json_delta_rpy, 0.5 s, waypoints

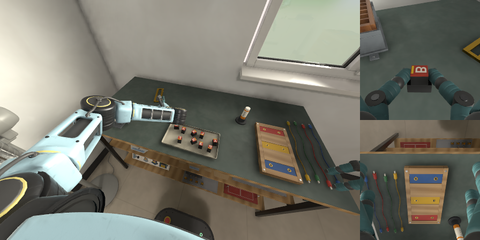R 327 -375 1052, 0 0 -100, 0 100 0, 112, tips 19 -66 131, 19 66 131, -19 66 131, -19 -66 131. L 575 336 894, 37 88 -31, 92 -39 -1, 112, tips 19 92 115, 19 -92 115, -19 -17 134, -19 16 134. Base. Head 17 48. Camera 130 24 1361, 64 20 -75, 30 -95 0

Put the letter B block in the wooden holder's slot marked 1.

{"right": {"position": {"x": -1.3, "y": 1.1, "z": 0.9}, "rotation": {"roll": 0.0, "pitch": -0.1, "yaw": 0.0}}, "left": {"position": {"x": -1.1, "y": 0.9, "z": 0.5}, "rotation": {"roll": 0.0, "pitch": -0.1, "yaw": 0.0}, "thumb": {"thumb_x": 0.0, "thumb_y": 0.1, "thumb_z": -0.1}, "index": {"index_x": 0.0, "index_y": 0.3, "index_z": 0.4}, "middle": {"middle_x": 0.0, "middle_y": 12.9, "middle_z": -4.0}, "ring": {"ring_x": 0.0, "ring_y": -13.9, "ring_z": -4.6}}, "base": {"forward": 67.8, "left": 71.2, "turn_left": 0.0}}
